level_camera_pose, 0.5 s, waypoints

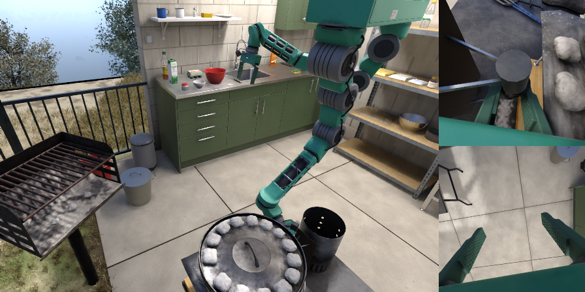R 160 398 1362, -16 98 -8, -58 -3 82, 104. L 296 843 550, 35 68 -64, -88 0 -48, 30. Base. Camera 953, 2 53 85, 100 -3 0
R540599590484598492442497582104 L574711388535568436412500452030 B500500500

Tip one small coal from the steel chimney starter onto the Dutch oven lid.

L574711388535568436412500452000
